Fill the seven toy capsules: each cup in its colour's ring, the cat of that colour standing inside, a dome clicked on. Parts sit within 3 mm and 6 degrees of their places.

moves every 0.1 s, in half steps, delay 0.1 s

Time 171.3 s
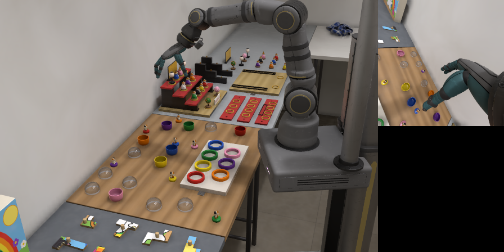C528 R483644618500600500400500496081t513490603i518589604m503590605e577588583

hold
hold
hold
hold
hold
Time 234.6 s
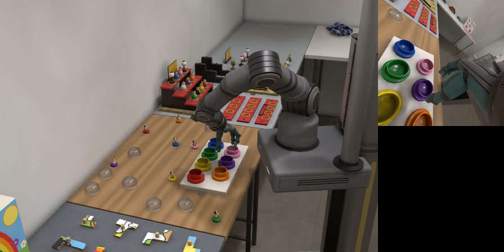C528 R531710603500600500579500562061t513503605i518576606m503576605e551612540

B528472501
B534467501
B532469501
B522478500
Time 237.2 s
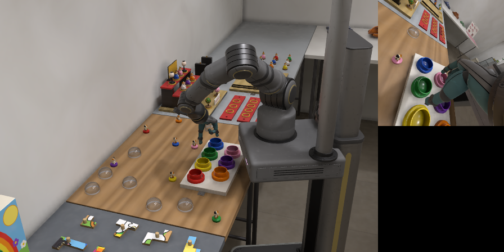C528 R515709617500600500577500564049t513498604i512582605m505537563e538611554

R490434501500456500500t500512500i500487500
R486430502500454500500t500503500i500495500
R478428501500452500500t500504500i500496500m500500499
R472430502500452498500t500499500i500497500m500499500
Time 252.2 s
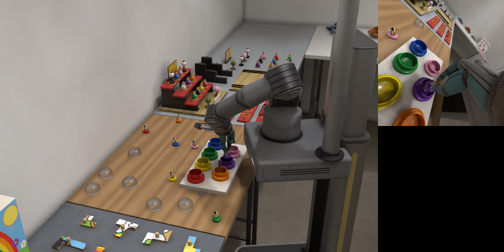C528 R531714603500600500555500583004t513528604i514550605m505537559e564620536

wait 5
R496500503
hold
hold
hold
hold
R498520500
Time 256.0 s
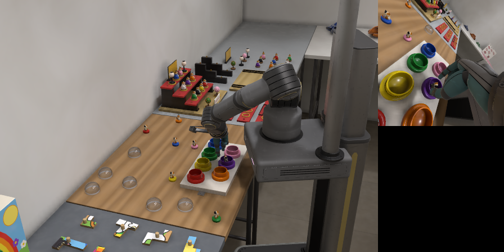C528 R524714601500600500543500590019t513518604i513561606m505536562e563620536

R412498475500454500500
R412498475500454502500
R412500475500454502500
R412500475500454502500e482512500
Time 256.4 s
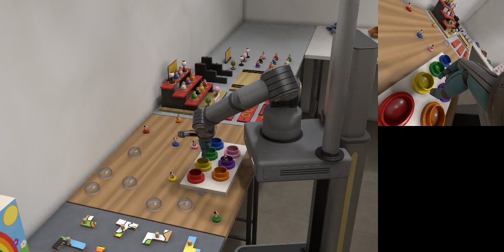C528 R509714597500600500518500598019t513518604i513561606m505536562e561621536

R412502475500454500500e476512501
R412504477500456500500
R414510477498456500500
R420520478498456502500
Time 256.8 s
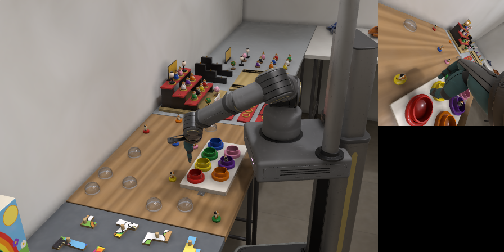C528 R495714592500600500491500600019t513518604i513561606m505536562e557623536

R429528481498458502500
R448536487500464502500
R467536492500472500500
R486526498
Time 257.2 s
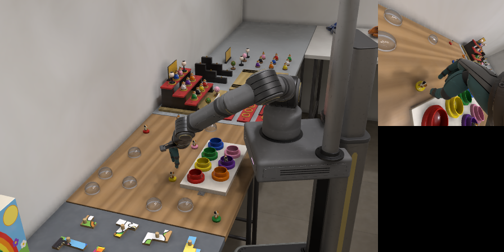C528 R482718589500600500467500595019t513518604i513561606m505536562e551625538

R494514499
hold
hold
hold
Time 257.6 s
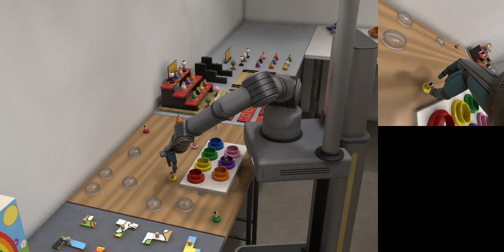C528 R480722588500600500461500592019t513518604i513561606m505536562e549627538

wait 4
R502514502500498500500t500506500i500493500
R502530502t500512500i501488500
R502538502t500510500i501490500
R500532502t500504499i500496499m500500499
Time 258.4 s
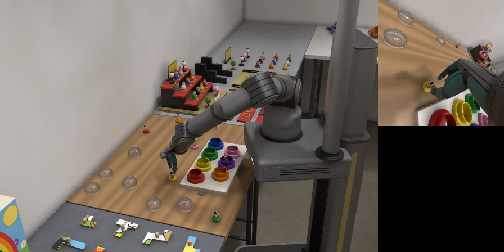C528 R481723588500600500460500592011t513522605i513556606m505536562e548627538

R500518502t500501500i500497500m499500500
Ri500498500
Rt500503499i500496499m500500499
Rm501500498
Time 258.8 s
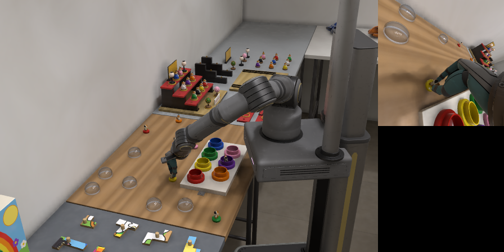C528 R481728588500600500460500592005t513526605i513551606m505536562e547630538

Rt500505499i500496499
Rt500504499m500500498
Rm500500498
Ri501496499
hold
R498496502
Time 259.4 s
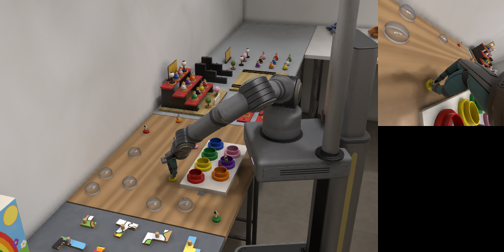C528 R481728588500600500460500592004t513527604i513550606m506537559e547630538

R500478502500504500500
R503456504500508500500
R517430510500516500500
R539416519500522500500
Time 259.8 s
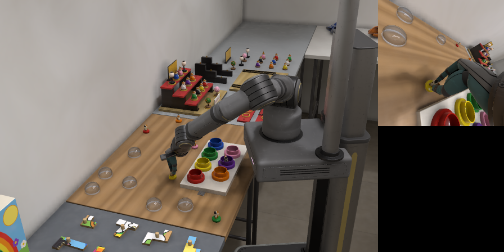C528 R481723588500600500463500593004t512527604i514550606m506537559e548629538

R569426533500530500500
R595448544500534500500
R610476552500534500500
R610494552500532500500
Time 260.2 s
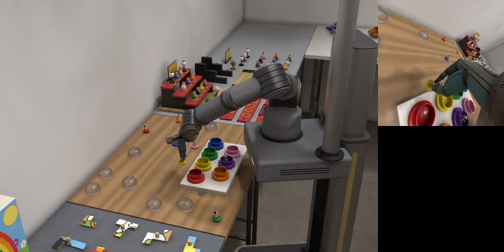C528 R493712594499600500479500598004t512527604i514550606m506537559e556621538

R593510544500528498500
R569518535500522498500
R541518521500514498500
hold
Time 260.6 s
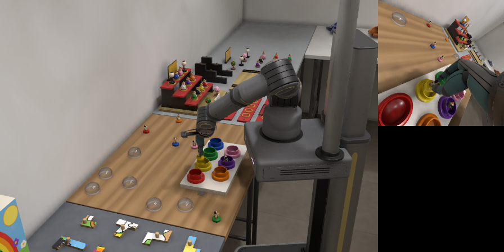C528 R508713601500600499494501600004t512527604i514550606m506537559e561617538

hold
hold
hold
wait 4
R498520502
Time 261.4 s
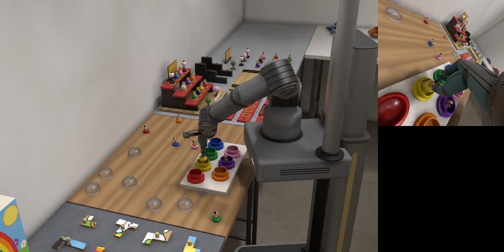C528 R509714601500600500496500600004t512527604i514550606m506537559e561618538

R498538502
R498546502t501504500
R498540500
R500524502
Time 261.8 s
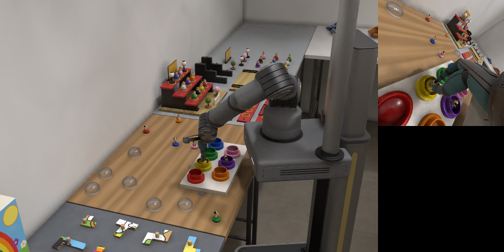C528 R509720601500600500496500600004t512527605i514550606m506537559e558620537

R500512502
R500504502500500500500
hold
R498500500
Rt501503499i500497499
Rt500501500i500499500
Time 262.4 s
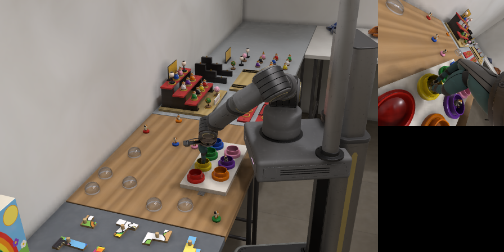C528 R509722601500600500496500600004t513527605i514550606m506537559e556622537

Rt500499500i500501500
Rt500498500i500501500
Rt500498500i500502500
Rt500497500i500503500
Rt500496500i500504500
Rt500499500m500500502
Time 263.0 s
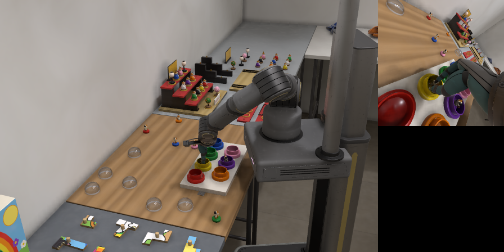C528 R509722601500600500496500600008t513524605i513552606m506537559e556622537

Ri499503500
Ri499503500
Rt500499500i499503500
R500498502i499503500
hold
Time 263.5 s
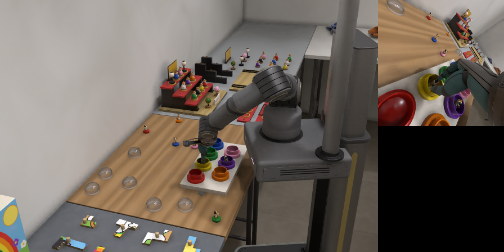C528 R509722601500600500496500600009t513524605i513554605m506537561e556622537

R500494500t500498500i499503500
R500492500i500503500
R500492500t500499500
Rt500501500i500499500
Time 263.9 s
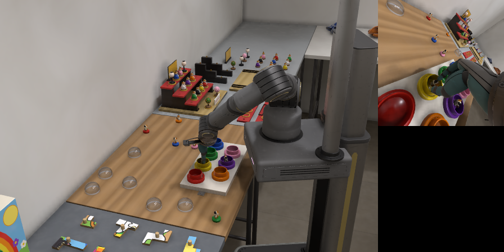C528 R509721601500600500496500600012t512522605i512556605m506537561e557622537

Rm500500501
Ri500498500
Rt500501500
Rm500500501
Re497492506
Re492482515
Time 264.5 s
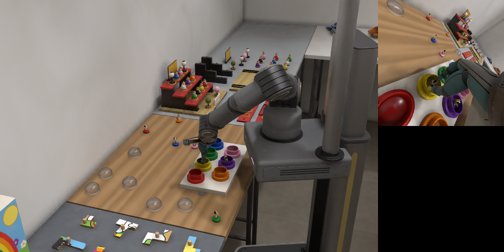C528 R509721601500600500496500600010t513524605i513555605m506537562e557621537

Re485472524
R500492500t500496500i500504500e489466526
R499476496500496500500t500494500i500506500e507460523
R502464482500490500500e532462514
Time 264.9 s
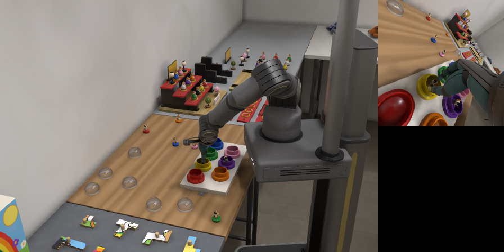C528 R509721601500600500496500600011t513523605i513556605m506536562e556618540

R504464453502480500500e561468502
R508474422502470500500e580478494
R511486398500464500500e589488488
R511492388500460500500e589492490
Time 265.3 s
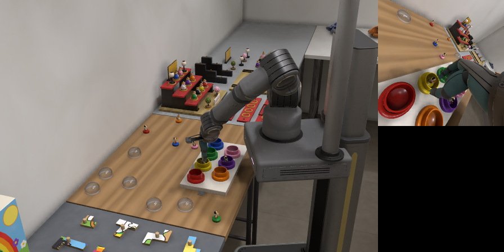C528 R510715595500600500486500599018t513518605i513561605m506537562e564612541

R513496383500458500500
R513500383500456500500
R513500383500456498500
R513500383498456498500
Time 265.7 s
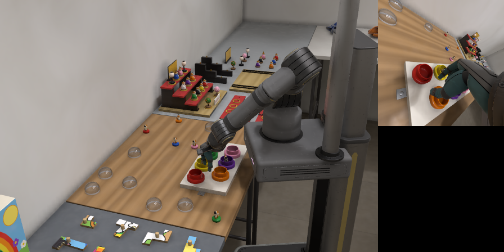C528 R512714575499600501463499593018t513518605i513561605m506537562e578611540

R511500382498456498500
R511502382498456500500
R511504384500458500500
R513508385500458500500
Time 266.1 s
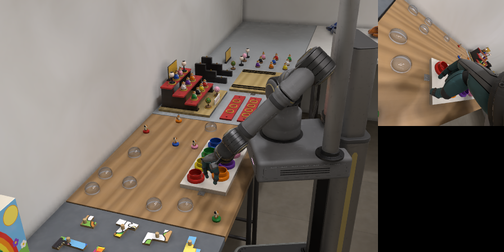C528 R514714555500600500440500580018t513518605i513561605m506537562e587612541

R512516392500460500500
R510526406498462500500
R507538432498468500500
R503538459498476498500
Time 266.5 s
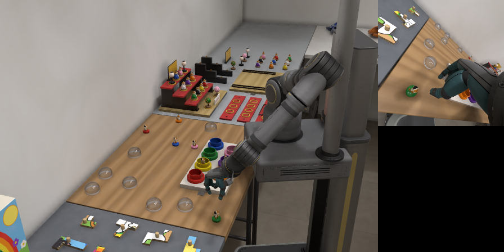C528 R517717536499600501423499564018t513518605i513561605m506537562e592615539

R502528482
hold
hold
hold
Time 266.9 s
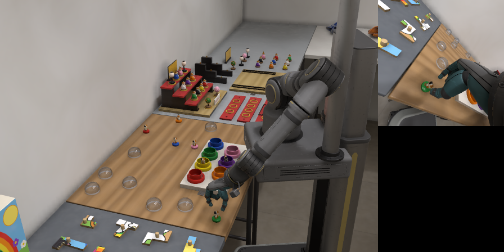C528 R517722530500600500417500556018t513518605i513561605m506537562e592619537

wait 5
R498514500t500506500i500496500
R496530501t500512500i500490500
R496536501t500510500i500488500
R498530500i500494500
